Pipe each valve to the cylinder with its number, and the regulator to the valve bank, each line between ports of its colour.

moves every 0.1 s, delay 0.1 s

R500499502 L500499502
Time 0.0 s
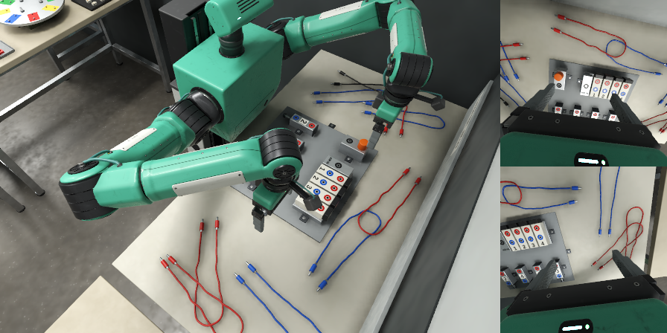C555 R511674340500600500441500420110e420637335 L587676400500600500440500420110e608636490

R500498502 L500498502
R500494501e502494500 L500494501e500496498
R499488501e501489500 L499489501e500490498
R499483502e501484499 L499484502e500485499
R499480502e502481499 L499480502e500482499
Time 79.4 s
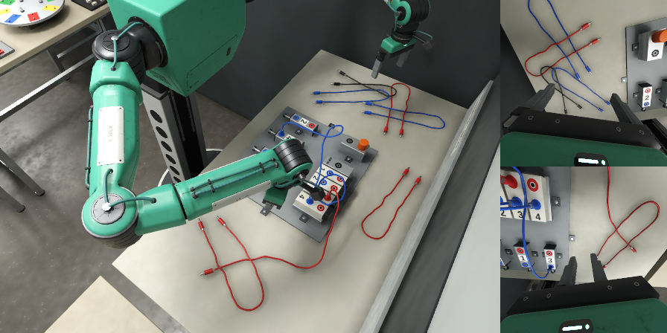C555 R508699358479597509464501407027e432640320 L617688481500600500413500450110e581622566

R467526493511516521500
R466526492512516521500
R467527492513516520500
R471528493514516518500
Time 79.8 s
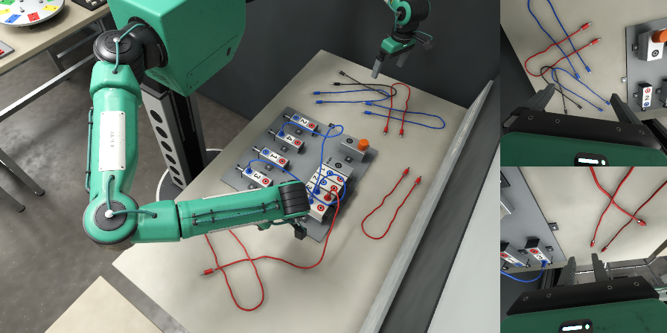C555 R494710355455583532443501418031e429647321 L617688481500600500413500450110e581622566

R475528494515515517503
R481523495512511513500
R487517497508507508500e501510503
R493508499504504504500
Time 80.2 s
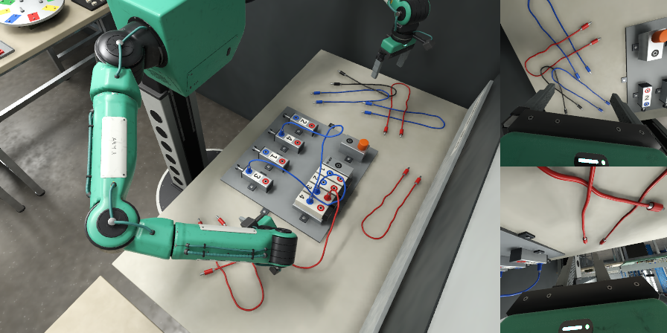C555 R484721352446561558427500432034e426655323 L617688480500600500413500450110e581622566

hold
hold
hold
hold
hold
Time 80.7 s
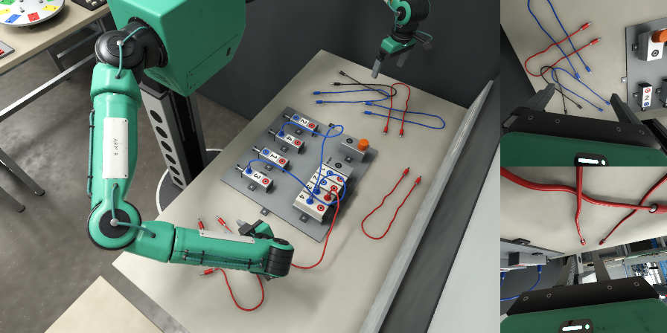C555 R482724352446557562424500435034e426656323 L617688480500600500413500450110e581622566

R500500501
hold
R499499501
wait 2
R493504507500500500497
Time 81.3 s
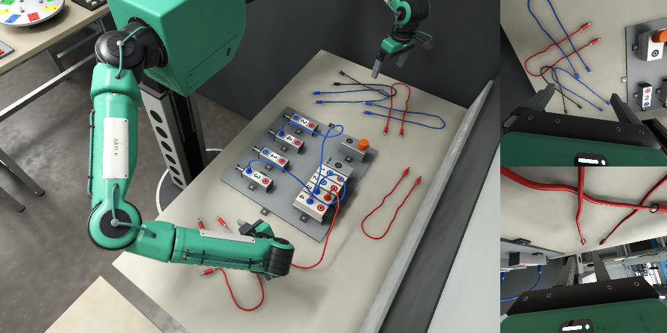C555 R482724352446557562424500435034e426656323 L617688480500600500413500450110e581622566

R487509514500500500495
R481513519500499500500
R480514520
R482516518
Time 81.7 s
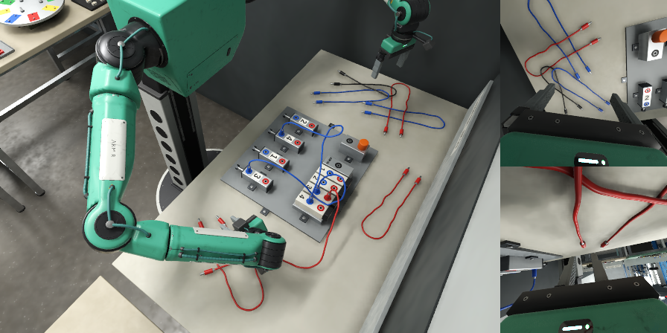C555 R477728358446557561425500434029e422658323 L617688480500600500413500450110e581622566

R488517513
R493517507
R497514502
R499508500
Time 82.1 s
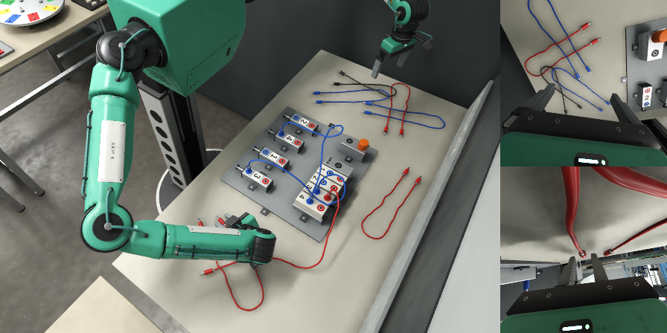C555 R472735363446557562425500434029e419661324 L617688480500600500413500450110e581622566

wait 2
R499501501
R499502501
hold
R499502501500499499500
hold
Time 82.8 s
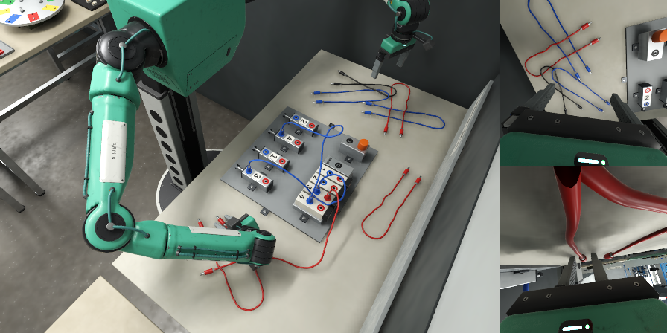C555 R472736363446557562425500434030e420662325 L617688481500600500413500450110e581622566

hold
R500501501
R500500501500500499470
hold
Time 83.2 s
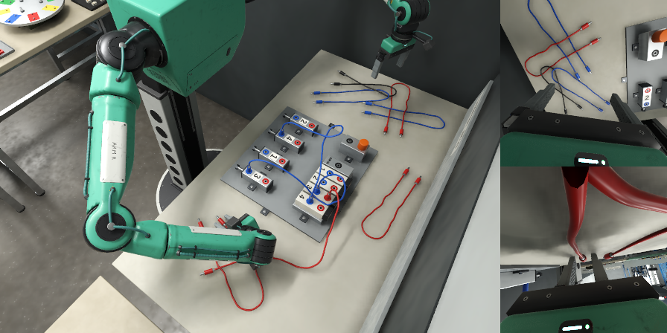C555 R472736363445557561426500433030e420662325 L617688481500600500413500450110e581622566

hold
hold
hold
R499500501
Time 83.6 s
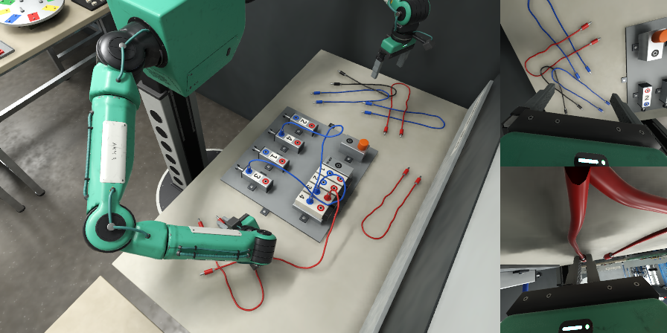C555 R472736363445557561426500433011e420662325 L617688480500600500413500450110e581622566

hold
hold
R499488501e500492497
R501474501498499498500
R506461501494495495500
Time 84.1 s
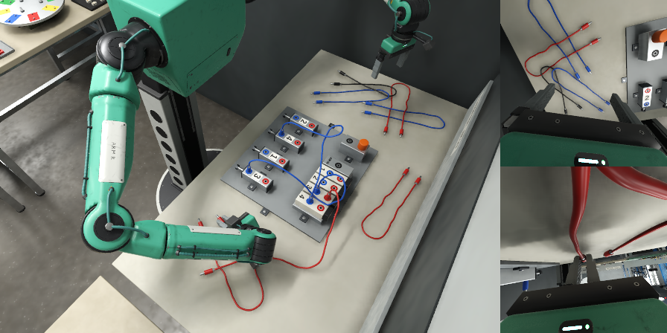C555 R473733363445558561426500433011e420661324 L617688480500600500413500450110e581622566

R511452501491490491500
R516447501489486488500
R519447501489485486500
R521448502489485485500
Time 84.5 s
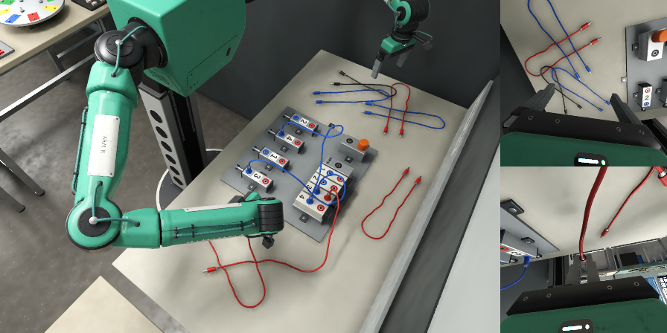C555 R477716363446571546435500424011e419651321 L617688481500600500413500450110e581622566

R524451502489484483500e515474496
R530461501490483481500
R536474501491482480500
R542487502492482479500
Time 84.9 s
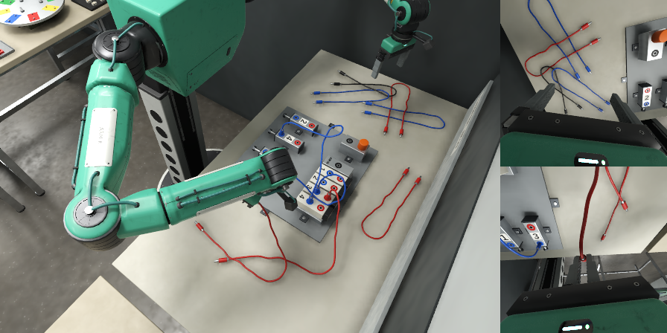C555 R491695363461590518458501409011e424641320 L617688481500600500413500450110e581622566

R545495502493482478500
R547499502494482477500
R548501502496482476500
R548501503498482476500e509504502
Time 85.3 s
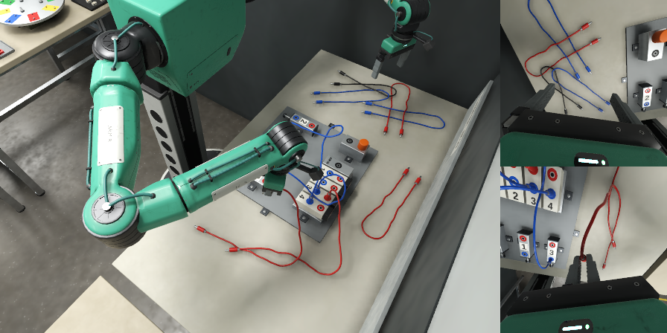C555 R511693364490599502484500401011e433639320 L617688480500600500413500450110e581622566

R547501503499482476500e506506502
R547503503501482476500e503509502
R544508504502482477500
R542515504504482476500
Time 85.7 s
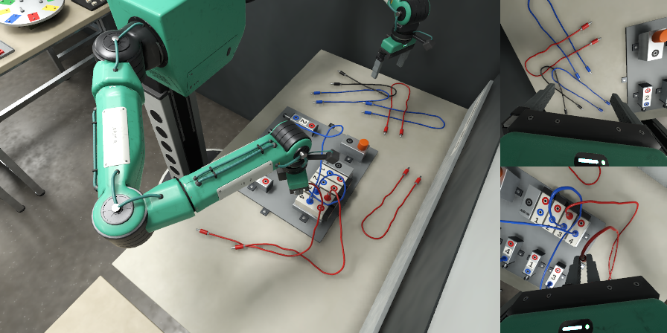C555 R532694365523597503512501401011e436642321 L617688481500600500413500450110e581622566

R538523503506483477500
R529531501506485480500
R522536501505488484500
R512534500503494491500
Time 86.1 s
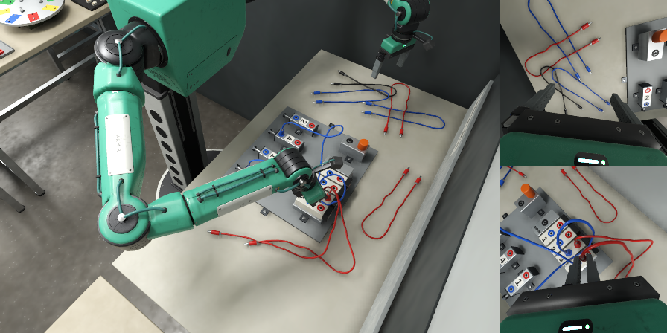C555 R547705367548585519536500407011e434652323 L617688481500600500413500450110e581622566

R503527500502498496500
R499516500
hold
hold
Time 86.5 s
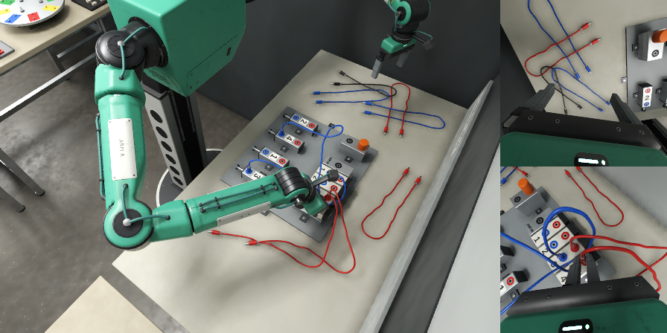C555 R549715367553582523540500408011e433659325 L617688481500600500413500450110e581622566

hold
hold
R497502499
R497505499
R497506499
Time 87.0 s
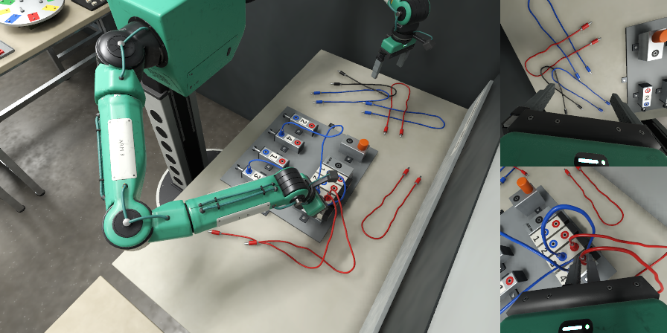C555 R549716366552582523540500408011e432659325 L617688481500600500413500450110e581622566

R498504500
R499503500
R499503500
R499503500
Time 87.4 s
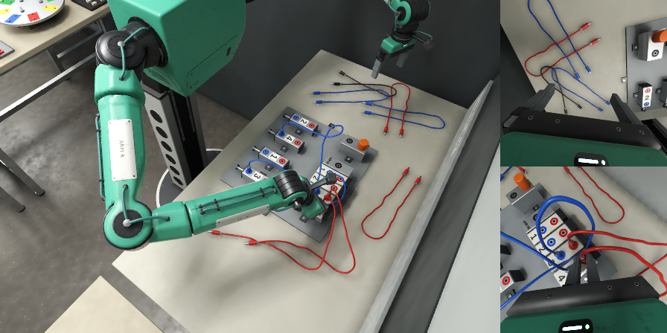C555 R549718366552582523540501408011e432661325 L617688481500600500413500450110e581622566

hold
R499501500
hold
hold
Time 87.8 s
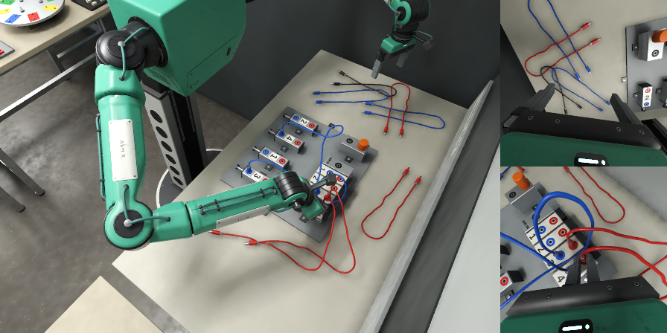C555 R549719366553582523540501408011e432661326 L617688481500600500413500450110e581622566

hold
hold
hold
hold
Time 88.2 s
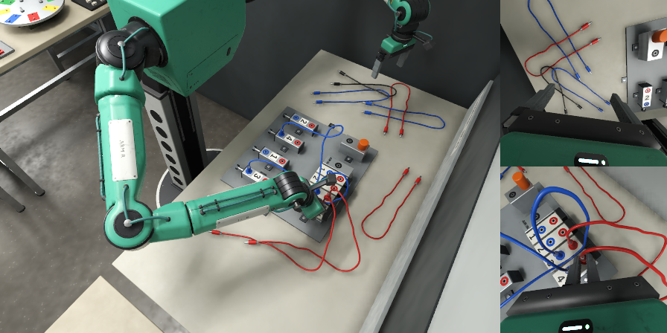C555 R549719366553582523540501408011e432661326 L617688481500600500413500450110e581622566

hold
R498503500
R498507500e503501501
R498510500e504501501
R499513500499500501500
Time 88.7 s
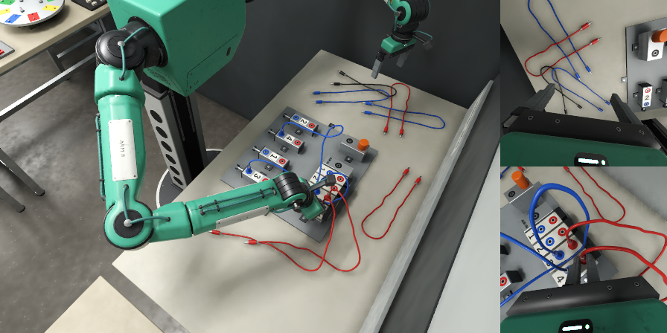C555 R549720366553582523540500408011e432661326 L617688481500600500413500450110e581622566

R499514500498500504500
R499516500498500506500
R498515500501500500500
R497512499503500495500
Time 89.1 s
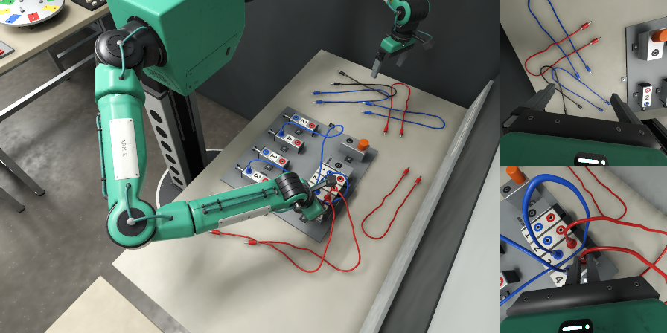C555 R549722366552583522540500408012e434661326 L617688481500600500413500450110e581622566

R497512499501500499500
R498512499498501505500
hold
hold
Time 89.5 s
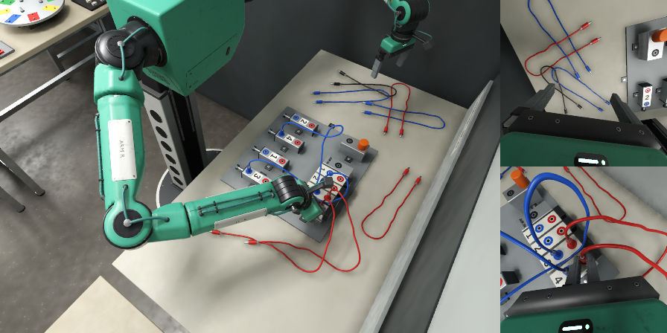C555 R549722366555580523539500408011e432662326 L617688481500600500413500450110e581622566

R498508500
R498504500
R498501500
R498498500
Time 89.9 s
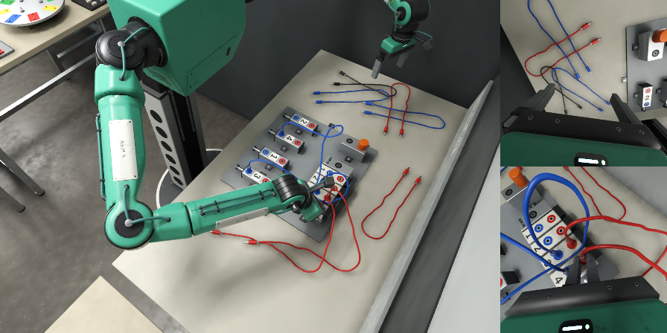C555 R549722366554581523539500408011e432662326 L618688481500600500413500450110e581622566

hold
hold
hold
hold
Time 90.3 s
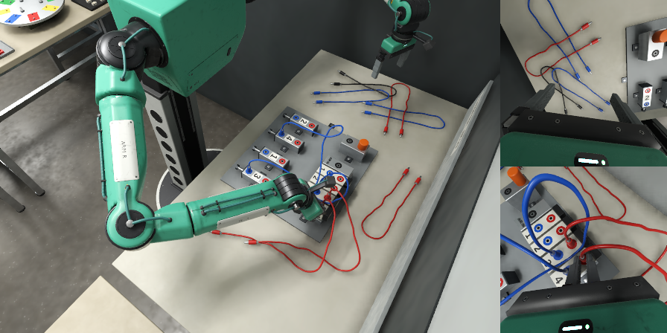C555 R549722366553582523539500408011e432662326 L618688481500600500413500450110e581622566

R498498500500499501510
R498498500500499501509
R498498500500500500500
hold
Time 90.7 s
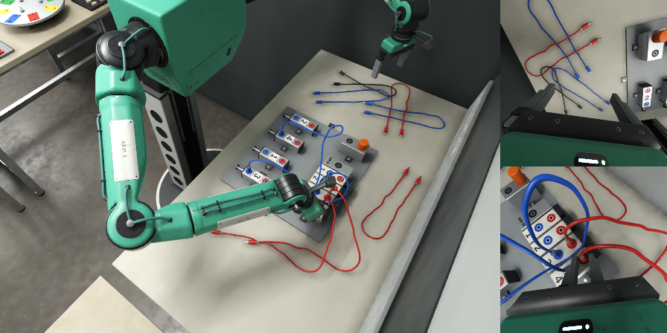C555 R549722366552582523540500408020e433662326 L617688481500600500413500450110e581622566

R499499500
hold
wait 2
R493490498
R487479495
